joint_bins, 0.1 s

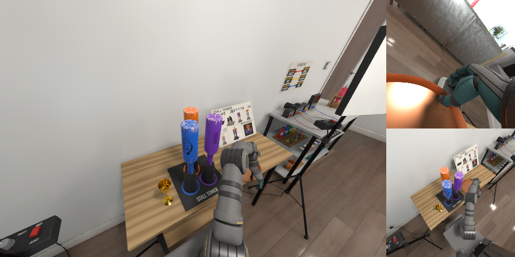R joints 40 58 -25 70 -5 80 133, 245 -413 17, 2 0 -100, -98 18 -2, 39, tips 13 16 104, 18 65 105, 4 69 105. Torso joints 455. Base. Camera 18 116 706, 73 -39 -56, -47 -88 0

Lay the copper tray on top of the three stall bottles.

128 123 126 138 127 122 126 173 128 127 128 128 128 128 128 128 128 128 128 128 128
